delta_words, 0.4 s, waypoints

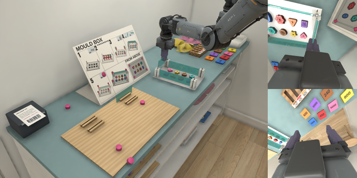R 565 457 1311, 0 100 0, 93 0 37, 94. L 181 562 1142, 0 100 0, -84 0 54, 3. Base. Camera 655, 0 57 82, 100 -1 0

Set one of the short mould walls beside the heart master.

R right 0 L right 2 down 2 near 1 tipaway 0 close 3 B500500500
